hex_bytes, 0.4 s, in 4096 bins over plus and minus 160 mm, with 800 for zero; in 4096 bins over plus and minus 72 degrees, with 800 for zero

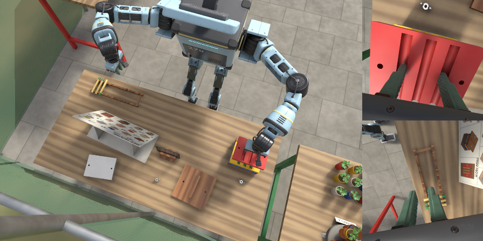R -381 1221 730, 0 100 0, -35 0 -94, 20. L 332 1338 292, -2 100 0, -94 -2 35, 56. Base. Camera 1540, -3 94 33, 100 3 0

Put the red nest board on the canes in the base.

800800800800800800D217F880291A7F47F8800959800800800
